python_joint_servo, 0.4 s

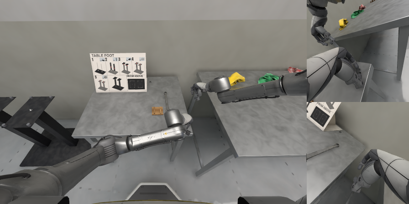R joints 79 63 -119 92 19 -11 100, 712 -292 821, 1 13 -99, 97 25 4, 15, tips 16 29 122, 18 73 123, 7 46 80, -11 43 71. L joints 35 4 -66 96 16 -66 39, 489 -208 753, -6 -11 -99, -69 72 -4, 9, tips 17 -32 122, 18 -68 124, 7 -47 80, -11 -43 71. Torso joints 706. Base. Head 0 48. Camera 134 -2 1403, 67 0 -74, 0 -100 0
right.servo_j([1.386, 1.100, -2.078, 1.601, 0.336, -0.194, 1.751])
right.gripper.move(0.015)
right.move_thumb(0.016, 0.029, 0.122)
right.move_index(0.018, 0.073, 0.123)
right.move_middle(0.007, 0.046, 0.080)
right.move_ring(-0.011, 0.043, 0.071)
left.servo_j([0.618, 0.068, -1.149, 1.675, 0.281, -1.158, 0.679])
left.gripper.move(0.009)
left.move_thumb(0.017, -0.032, 0.122)
left.move_index(0.018, -0.068, 0.124)
left.move_middle(0.007, -0.047, 0.080)
left.move_ring(-0.011, -0.043, 0.071)
torso.move(0.706)
base.move(0.000, 0.000, 0.000)
head.move(0.001, 0.837)

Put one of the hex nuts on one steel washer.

right.servo_j([1.386, 1.100, -2.079, 1.600, 0.337, -0.193, 1.751])
right.move_thumb(0.016, 0.028, 0.123)
right.move_index(0.017, 0.073, 0.123)
right.move_middle(0.007, 0.047, 0.081)
left.servo_j([0.617, 0.068, -1.149, 1.672, 0.280, -1.154, 0.679])
left.gripper.move(0.001)
left.move_thumb(0.017, -0.037, 0.122)
left.move_index(0.019, -0.062, 0.124)
left.move_middle(0.007, -0.047, 0.081)
left.move_ring(-0.011, -0.043, 0.072)
head.move(-0.001, 0.836)
